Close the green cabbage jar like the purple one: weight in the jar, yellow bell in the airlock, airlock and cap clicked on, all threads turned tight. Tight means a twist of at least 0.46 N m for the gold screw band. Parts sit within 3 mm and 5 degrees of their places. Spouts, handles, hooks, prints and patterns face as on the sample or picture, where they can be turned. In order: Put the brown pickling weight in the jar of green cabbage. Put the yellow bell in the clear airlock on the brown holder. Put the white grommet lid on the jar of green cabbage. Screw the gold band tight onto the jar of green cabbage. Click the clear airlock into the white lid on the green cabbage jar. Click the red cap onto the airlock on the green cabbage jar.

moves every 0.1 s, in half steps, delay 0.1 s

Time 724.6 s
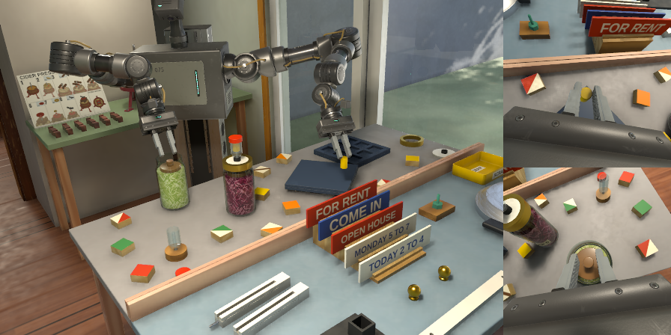C525 R425641586529578444411499454029e345571627 L559655588519571432404500474020e579597685

R460460521496506498540 L461472443500500500500e478658399
R458464522496506498540 L455470441e467584396
R454466524496506498540 L457474445500502498500e471518416
R452466526496506498533 L460472449e479480436
R446462530496508498500 L458472447500502500500e477464438
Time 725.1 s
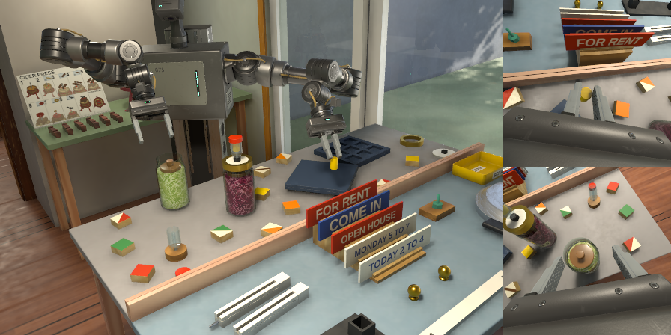C525 R414631592527575439409499459098e336563632 L550649574518571432403499474020e573616663

R439456535496510498500e456440550 L449470438500504500500e468460428
R433452538496510498500e451434560 L438468429e459460419
R435454535496508498500e450448556 L430468425e451460416
R444462531496508498500 L422468424498502500500e445454416
R461474519 L416472425500504500500e440448425
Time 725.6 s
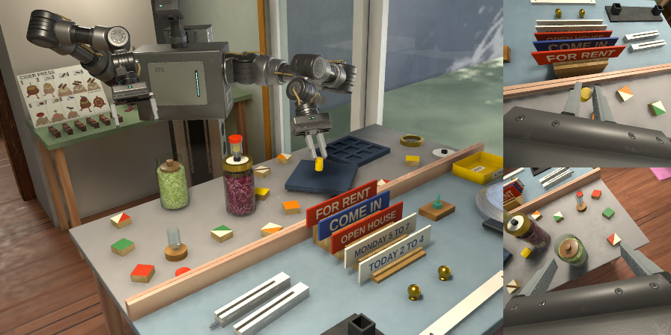C525 R400621600524572435406500465109e326551643 L537642558516571432403499476020e565608647

R479484512 L414478429500504500500e436446429
R492492505500502500500 L410482433500504500500e433444435
L405486438e427444440
L399490444498504500500e419444440
L397494448e415456445
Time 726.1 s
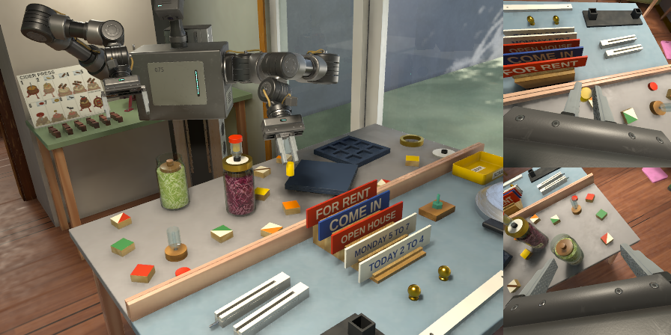C525 R394617603522571433405500468109e322548647 L511637539514571431402499479020e543591626

L396500454498504500500
R500500500 L392506461500504500500
L391512467
L389514471500502500500
L388518477498504500500
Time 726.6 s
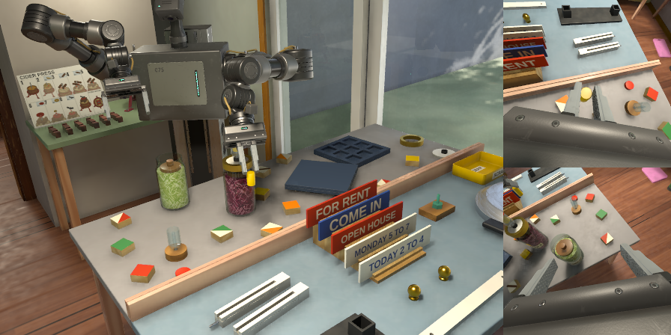C525 R395617603522571433405500468109e322548647 L487637529512571431402500482020e525588615

L388522483
L391526489500504500500
L391528493
L389534497500504500500
L398532500
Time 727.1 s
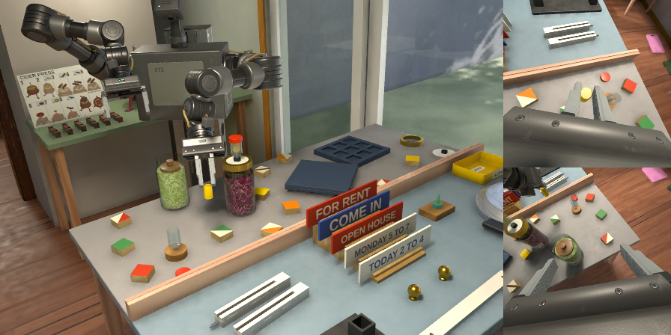C525 R395617603522571433405500468109e322548647 L458643525510571430401500485020e501591607

L408530503
L424526504500502500500
L450518504
L472510502
L488504503
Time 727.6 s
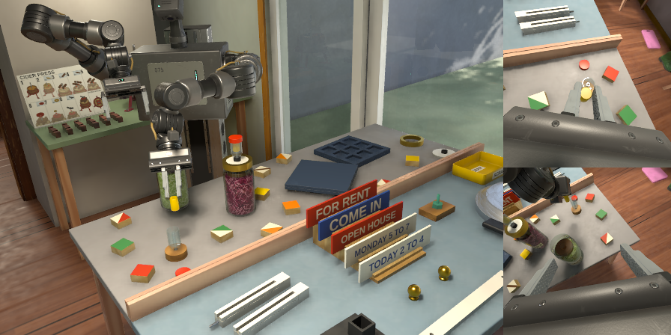C525 R394617603522571433405500468109e322548647 L437651525509571430401500486020e482595606

hold
hold
hold
L501502492
L503504484
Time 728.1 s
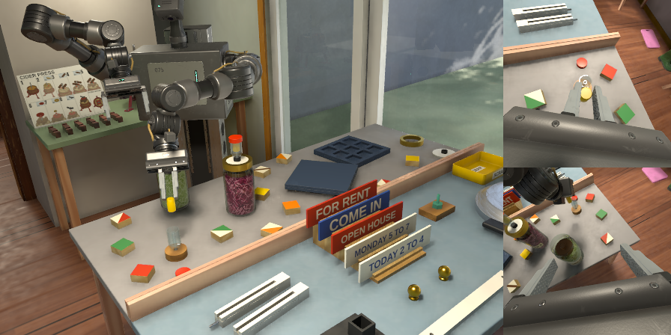C525 R394617603522571433405500468109e322548647 L435651525509571430401500487020e480595606

L504508470
L505512457498500500500
L506516453
L505522459
L502530476
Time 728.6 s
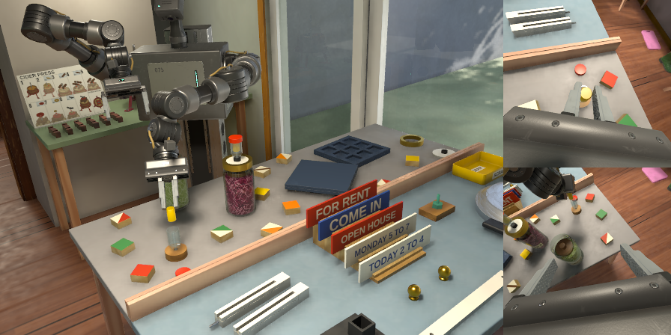C525 R394617602522571433405500468109e322548647 L436654516509571430401500486020e476598606

L501538490
L500540498
L500542500
L500534500
L500524500
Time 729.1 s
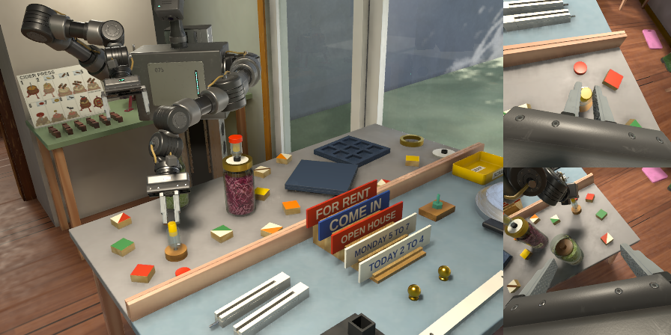C525 R394617603522571433405500468109e322548647 L437665514509571430401500486020e473605606

hold
L500502502
hold
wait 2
L500500500500500500512
hold
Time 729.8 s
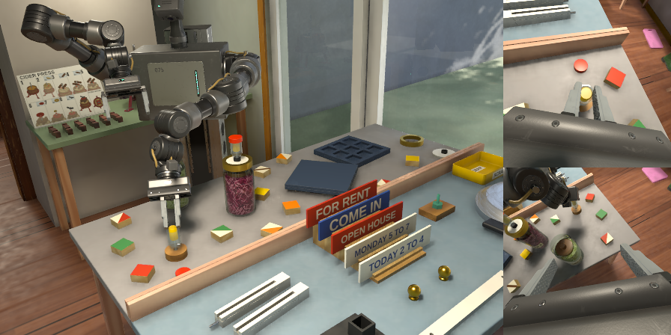C525 R394617603522571433405500468109e322548647 L437666514509571430401500487020e474606606

hold
hold
hold
hold
L500494502
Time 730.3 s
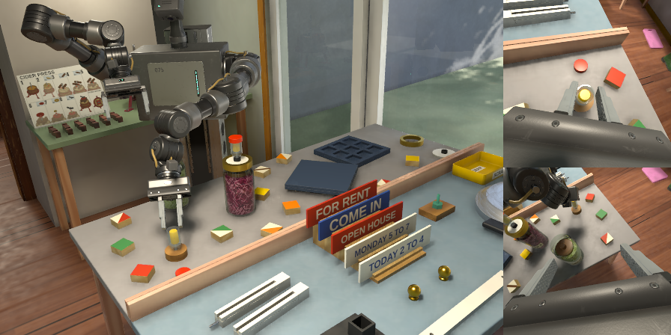C525 R394617603522571433405500468109e322548647 L437666514509570430401500487032e474606606

L499482508
L501464518500498500500
L506442530500494500500
L525432534500490500540e530450502
L551434534500488500500
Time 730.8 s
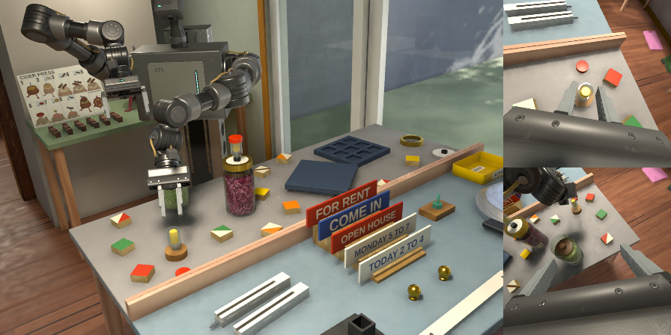C525 R394617602522571433405500468109e322548647 L438656519512570430401499483032e478599606

L581452528500486500500
L606470517502486500500
L619482510502486500500
L623486508502486500500
L619484508500486500500e584482515
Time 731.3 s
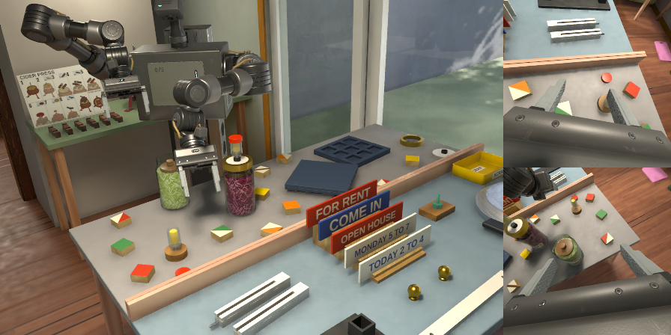C525 R395617602522571433405500468109e322548647 L461648524519571432404500473072e494593606

L619484508500486500500e580470522
L619484510500488500500
L623484510500488500500
L621486510500486500500
L621486508500486500500
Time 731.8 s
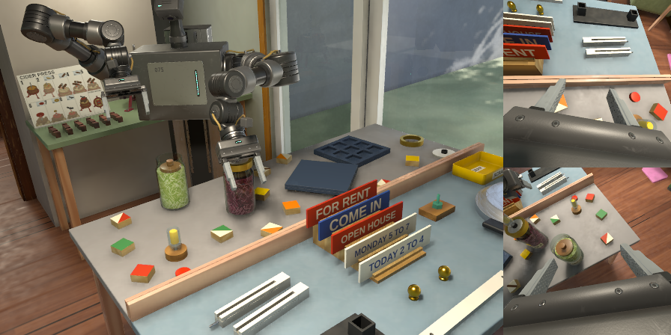C525 R394617603522571433405500468109e322548647 L495644526527570434408499461072e520589613

L619486508502486500500
L617486511502486498500
L619486512500486498500
L620486514500486500500
L620488518500486500500
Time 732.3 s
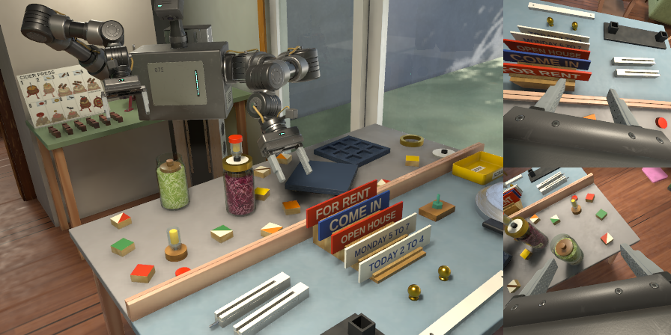C525 R394617603522571433405500468109e322548647 L526640529535571439414500450072e536589621

L616490523500488500500
L615494527500486500500e551498540
L615496531500486500500e549498540
L615496535500486500500e550502544
L616500541500484500500
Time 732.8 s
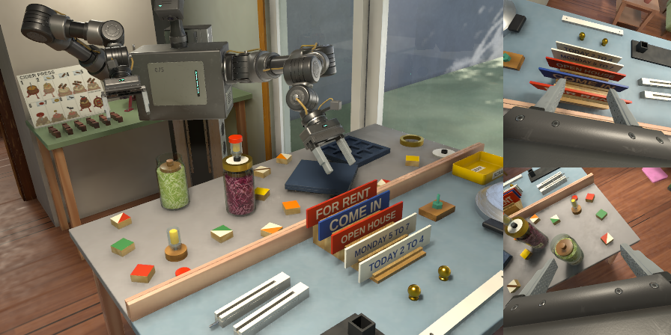C525 R394617602522571433405500468109e322548647 L556639536542571444420500440072e549589631

L612502547500484500500
L609506551500484498500
L605508556500486498500
L603510560500486500500
L600512566500484500500
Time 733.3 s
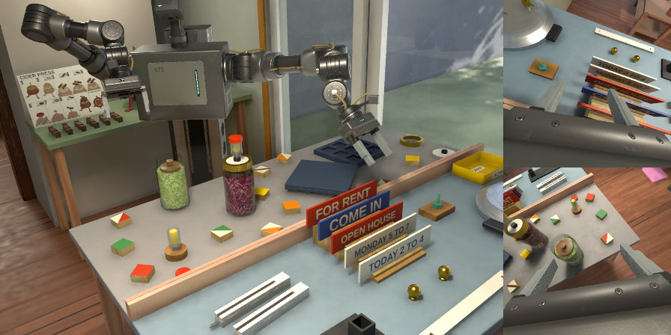C525 R394617602522571433405500468109e322548647 L581640548549571449428500431072e559591641

L596516570500484500500
L592520575500484500500
L589520577500486500500
L585522581500486500500
L581524586500486500500
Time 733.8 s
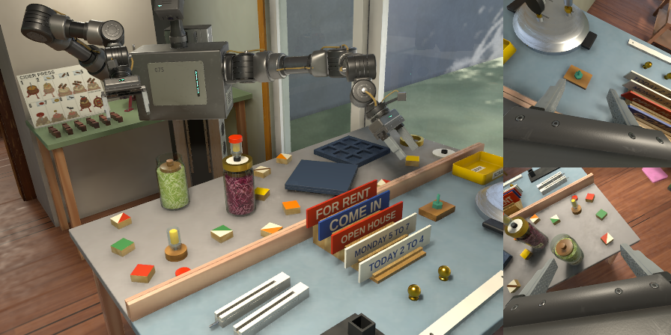C525 R394617602522571433405500468109e322548647 L606645566555571456438500422072e569596656

L575528588500486500500
L572530590500486498500
L568532593500486498500
L564532597500486500500
L562534599500486500500
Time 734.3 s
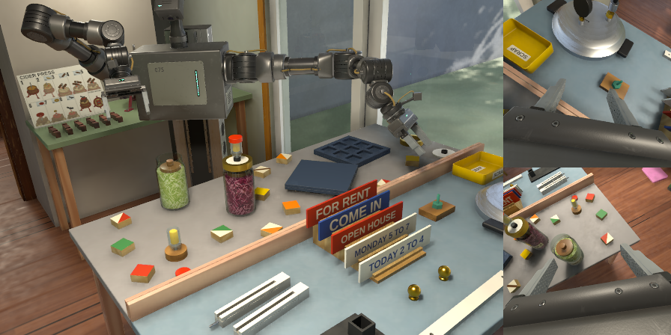C525 R394617602522571433405500468109e322548647 L626653592561571464449500414072e578604678

L558536600500486500500
L556536600500486500500
L556534600500486500500e506528574
L556536600500488500500e502530572
L556538600500488500500e500528570
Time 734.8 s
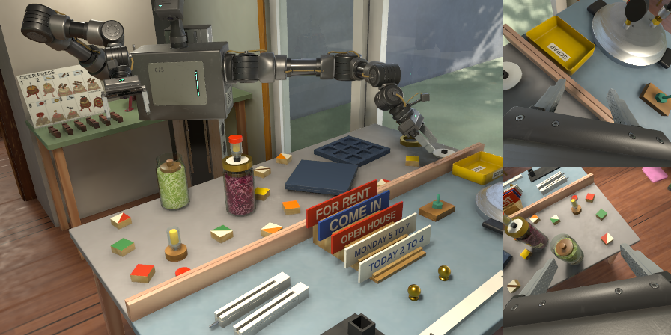C525 R394617603522571433405500468109e322548647 L640662615565571471459500409072e580609694

L556536600500486500500e497520562
L556536602500486500500e495520561
L556536602500486500500
L556536602500488500500
L554532594500488500500
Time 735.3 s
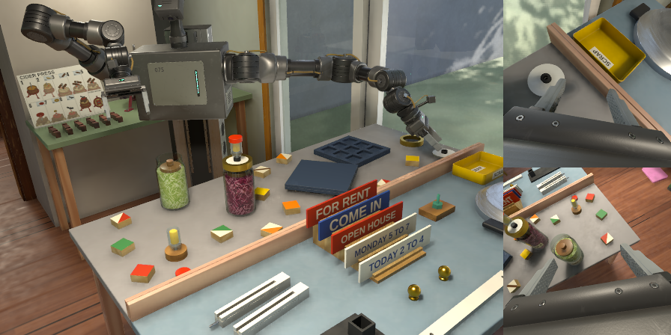C525 R394617603522571433405500468109e322548647 L656672643567571479471500404072e579615713

L547530586500488500500e493512537
L538522567500490498500e494512527
L526516546e495510518
L512508523500498500500
L505502510
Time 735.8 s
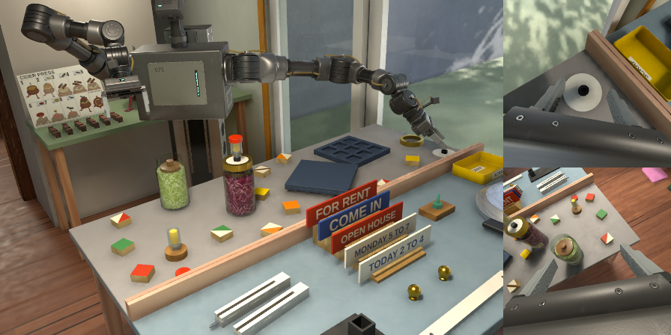C525 R395617603522571433405500468109e322548647 L664677658569571484477500403072e578617718

L500498502
hold
hold
L502506498500500500470
L506514498
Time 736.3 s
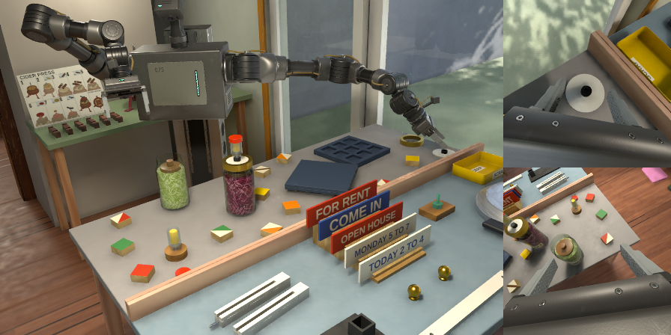C525 R394617603522571433405500468109e322548647 L665678659569571484478500403072e578617719

L508522495
L508526495
L508524495
L506516496
L502508498
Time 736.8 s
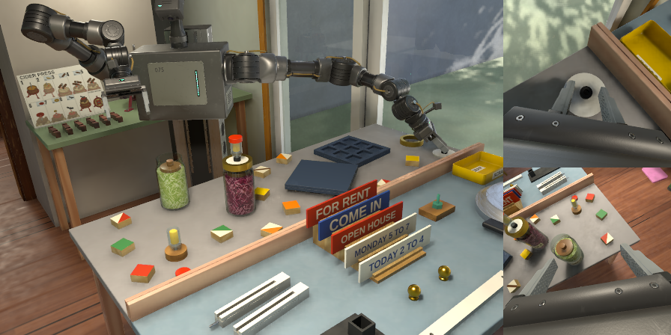C525 R395617603522571433405500468109e322548647 L667684658569571484478500403042e579618715

L500502500500500498460
L500502502500500498460
L500502502500500500460
hold
hold
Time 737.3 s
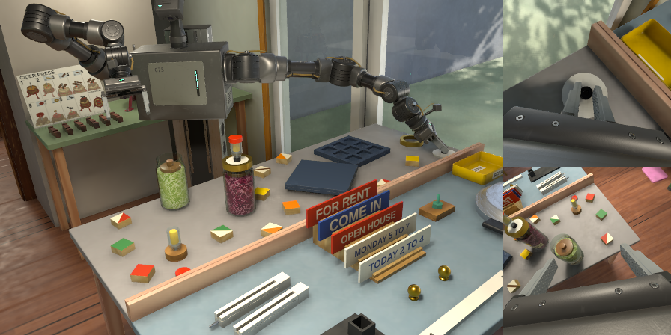C525 R394617603522571433405500468109e322548647 L667684658569570484478500403021e579618715

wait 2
L500488500
L498474498
L489456489500508500500
L474442478500518500500e496492526
L453438462500524500500e495492533
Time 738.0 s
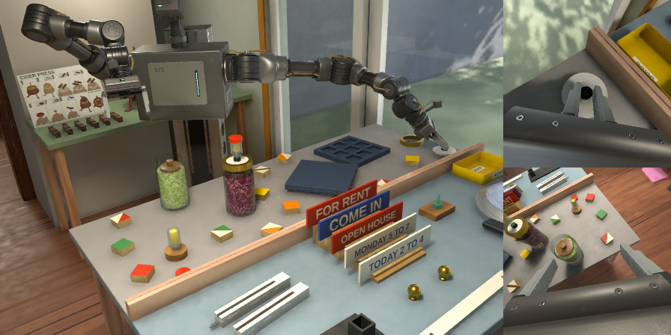C525 R395617602522571433405500468109e322548647 L666680657569571483476500403021e579617716

L431440445500528500500e494494531
L418444434500530500500e496494522
L416444431500532500500
L416444431500532500500
L414444431500532502500
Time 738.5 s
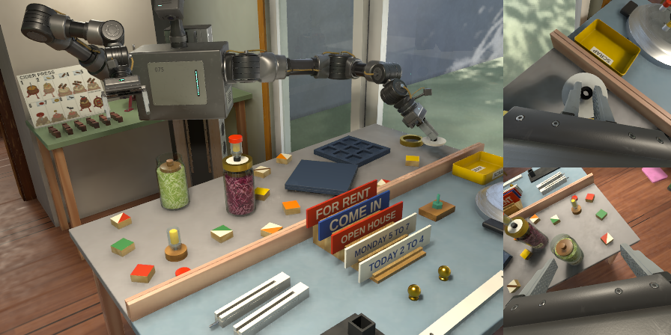C525 R394617603522571433405500468109e322548647 L647663642562570465451500413021e578614723

L410442429500532502500e505492488
L410442429500532502500e506494479
L412444433500532500500e506494475
L412446433500532500500e508492471
L408448435500532500500e508480471
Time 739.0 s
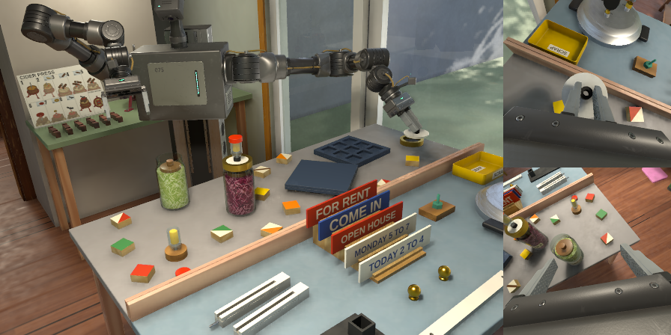C525 R394617603522571433405500468109e322548647 L627650627551570451430500428021e578612719

L404450436500532502500e507470467
Re502496498 L401452440500534502500e506460471
Re500500502 L397456442500534502500e504458474
L395460448500534500500e502464474
L390462451498536500500e501470468
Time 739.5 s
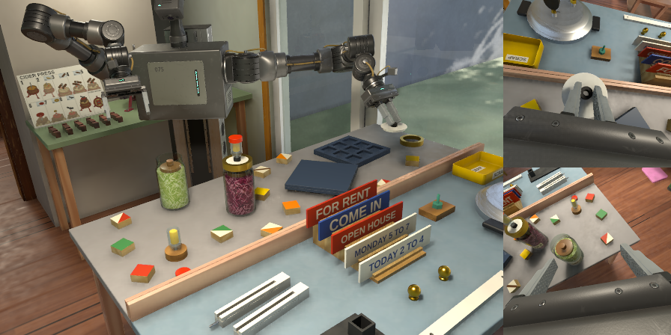C525 R395617603522571433405500468109e322548647 L600636610533571437411500454021e580603710

L388466457498534500500e502478470
L386472461500534502500e501480468
L385476465500534502500e499480464
L381482470500534500500e501492460
L377484474500536500500
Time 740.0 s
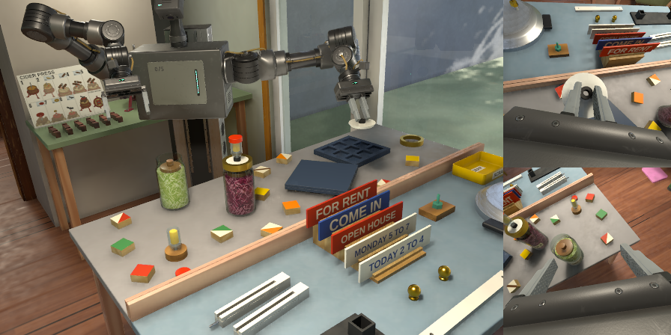C525 R395617603522571433405500468109e322548647 L574629600515570431402500479021e580598703

L378486478500536500500
L380494484500534502500
L376498486500532502500
L377500490500532500500
L377504494500532500500
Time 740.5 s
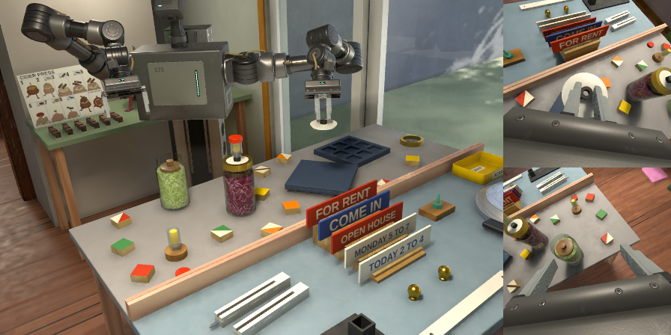C525 R395617603522571433405500468109e322548647 L539627595491570429401500512021e579602684

L377506498500532500500
L378508500500532500500e480510425
L378510500500532500500e476498428
L378508500500532502500e472486430
Re496504498 L376508502500532502500e468480426
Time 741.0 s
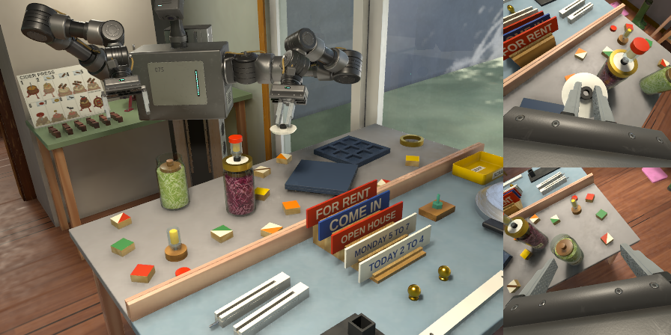C525 R395617603522571433405500468109e322548647 L511629594474570434407500537021e575604668

L374510502500532500500e466474427
L378510502500532500500e458470427
L378506502500532500500e452466426
L380508504500530500500
L380510504500530502500
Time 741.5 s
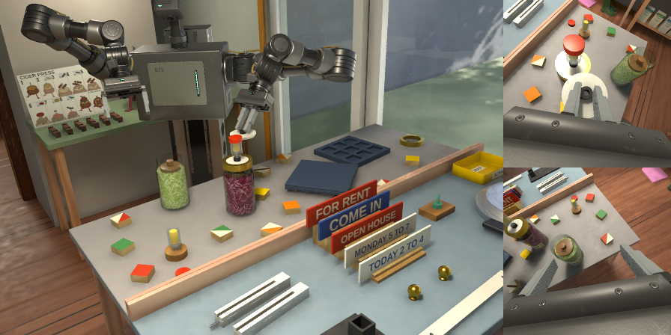C525 R394616602522571433405500468109e322548647 L479631595457571444421500561021e565597649

L378510504500532502500
L380508504500532500500
L390508503500528500500
L404508504500524500500e437500445
L432504504500518502500
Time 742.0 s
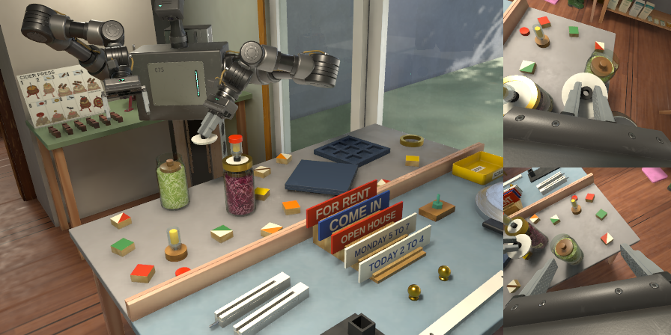C525 R394617602522571433405500468109e322548647 L449633595443571458440500580021e547597628

L460502501500512500500
L482500501
hold
hold
hold
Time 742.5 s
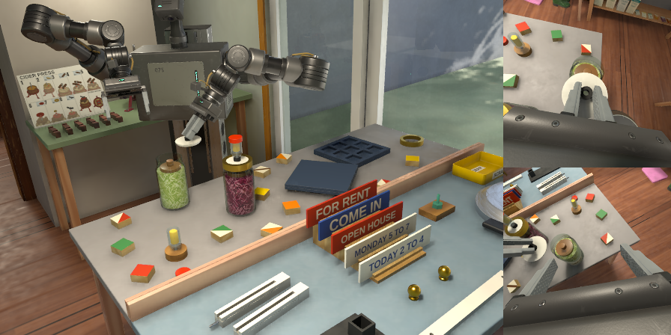C525 R394617603522571433405500468109e322549647 L438634596440571463448500585021e540596622

L496500496
L487502491
L473506484
L462508477
L454510474498500502500
L452512472
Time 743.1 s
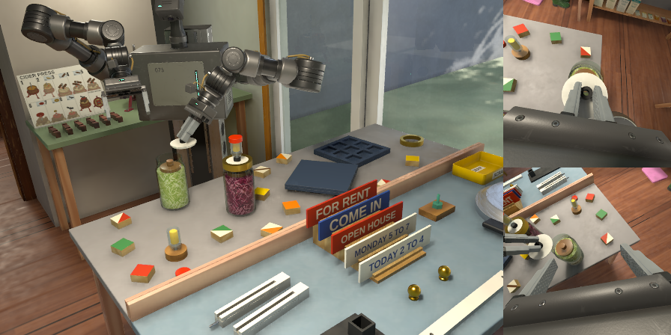C525 R394617603522571433405500468109e322549647 L433635593440571463448500585021e535597619

L456512474
L464512479
L479514488
L490518495
L498520500
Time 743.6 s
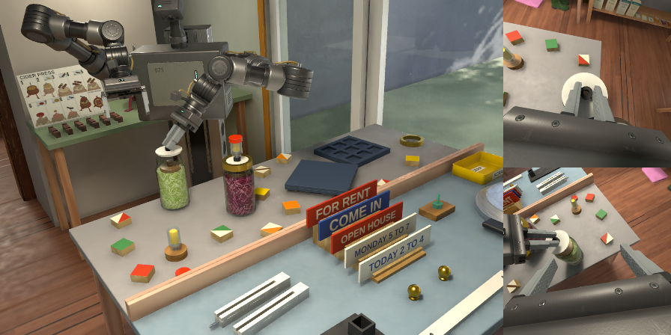C525 R394617602522571433405500468109e322549647 L423639587439570463448500585021e526600614

L500522502
L500518500
L500514500
L500508500
hold
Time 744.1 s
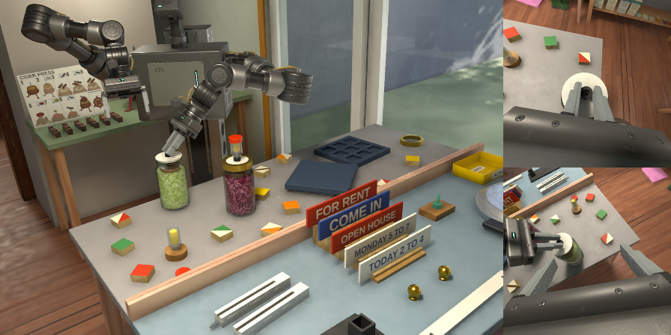C525 R394617603522571433405500468109e322549647 L423643587439570463448500585021e525604614

hold
L500500500500500500515
hold
hold
hold
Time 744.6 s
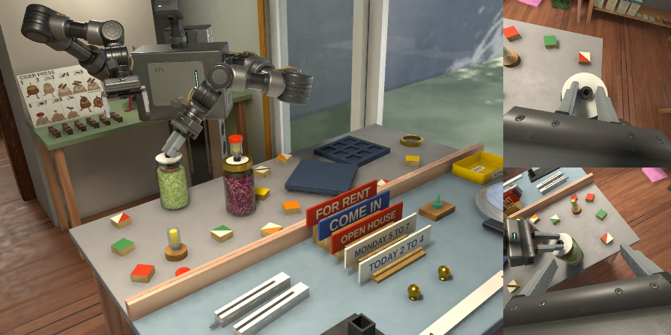C525 R394617603522571433405500468109e322549647 L423644587439570463448500585035e526604614

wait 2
L502494502
L506486503
L517472509502496500540
L531458514504490502540
R502504500498498498500 L553460516506482502540
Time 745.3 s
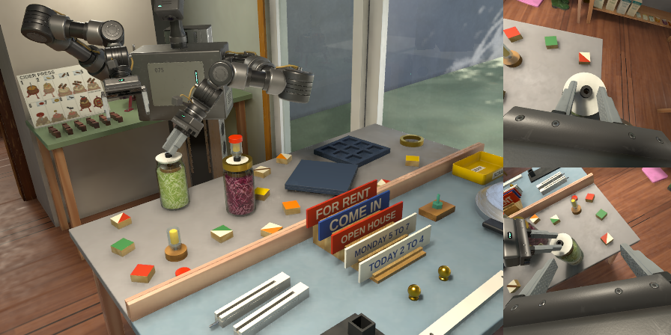C525 R394617602522571433405500468109e322549647 L425641588439570463447499585036e527602614

R506514500496494496500 L578480516510476503540
R512532495491488493500 L597496514512470505540
R517552491487482489500 L611504513514468505533e587492559
R523568488483474485500 L616506515514466505500
R525574490481472484500 L616506515512466505500
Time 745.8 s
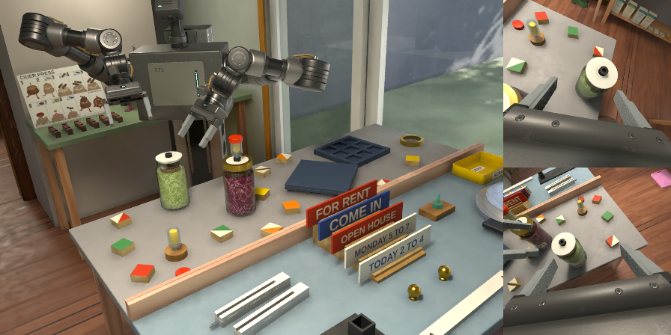C525 R397625601533564431409502459109e316562640 L448636592447572455428489569110e547597628

R523576490478470482500 L614506515512468505500
R525572492478472482500 L610506515512470503500
R523570492479474484500e417716517 L606506515512470503500
R521568492481474484500e426720546 L604506516512470505500
R519566490481474484500e441710567 L604506516512470505500
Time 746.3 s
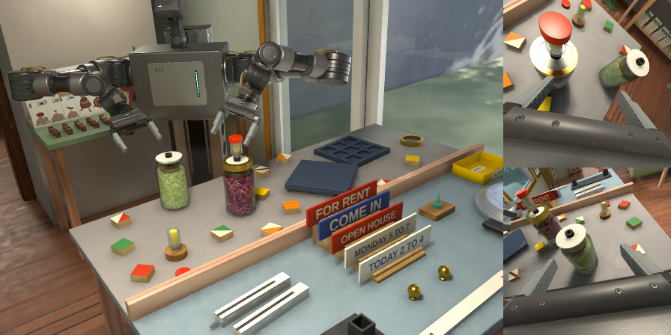C525 R404642599556548433421505438109e301601637 L474638595456575450414480547110e562598644

R519570490478472482500e462690579 L608506517512470505500
R521572490476472482500 L614506517512468503500
R521570490476472482500 L618508518514468505500
R519566492478474482500 L618510520514466505500
R516550495483480485500 L616512523514466505500
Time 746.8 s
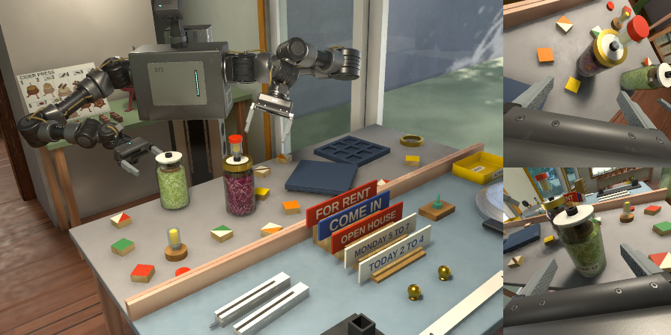C525 R409660597577528442439503421109e293643653 L502639600467579448406472519110e575601667

R510530497489488491500 L615512527512466505500
R504514500494494497500 L617512531514464505500
R502504500498498498500 L615514535514464505500
L611516537514466505500
R500500500 L610518539514466505500
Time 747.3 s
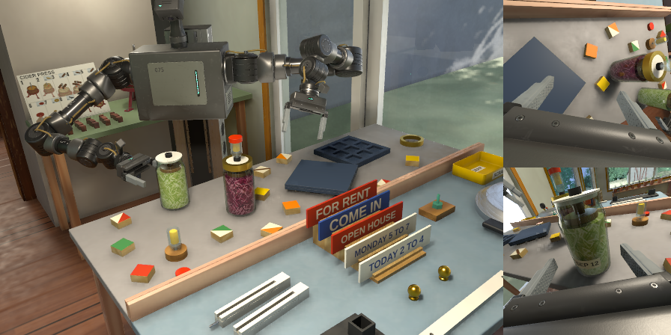C525 R411668596584517448448500415109e295652657 L532643607478584449407467486110e580604688

L608518541514464503500e505494566
L608520545514464503500e499480564
L605522552514464505500e495466567
L603522554514464505500e493456565
L601524556512464505500e487444561
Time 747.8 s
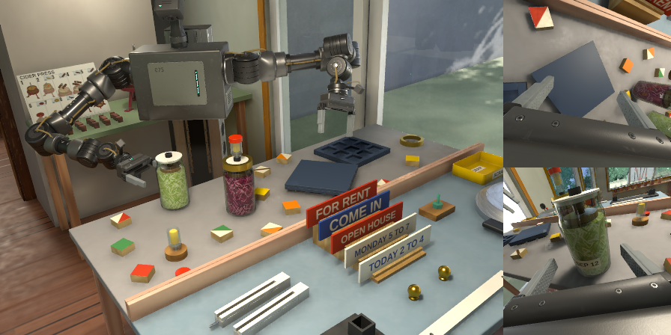C525 R411668596584517448448500415109e295652658 L563648619490589456420467450110e580598709

L599526558512466505500e484438551
L597526560514466505500e483436539
L598526564514464503500e486452529
L592530567514464503500
L590532571512464505500
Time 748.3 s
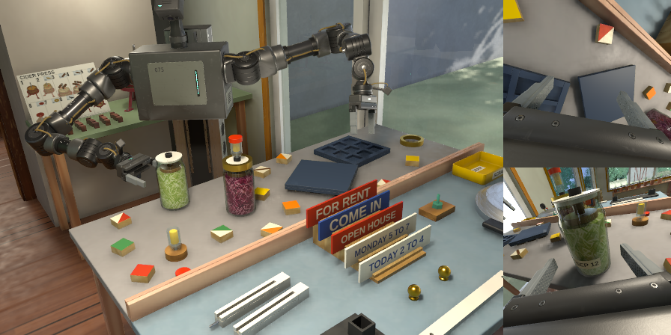C525 R411668596584517448448500415109e295652657 L586654633497594465438471427110e577586717

L588534573512466505500
L587534577514466505500
L583534578514466505500
L581534580514466505500
L577536580514466503500
